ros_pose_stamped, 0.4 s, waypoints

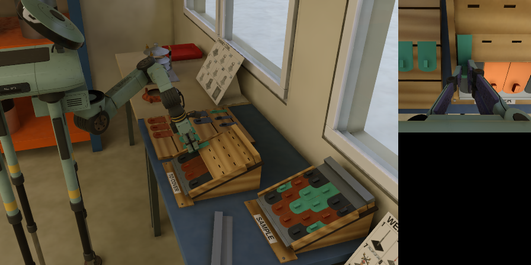R 602 -197 83, 34 -2 -94, -6 -100 0, 11. Base. Camera 169 -1491 942, 29 81 -50, 94 -34 0
pose: {position: {x: 0.6016, y: -0.1974, z: 0.0828}, orientation: {x: 0.985, y: -0.028, z: 0.172, w: 0.006}}
gripper: {position: 0.0113}
base: {forward: 0.0000, left: 0.0000, turn_left: 0.000}

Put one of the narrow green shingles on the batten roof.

pose: {position: {x: 0.6016, y: -0.1974, z: 0.0828}, orientation: {x: 0.985, y: -0.029, z: 0.171, w: 0.002}}
gripper: {position: 0.0265}
base: {forward: 0.0001, left: -0.0003, turn_left: 0.000}
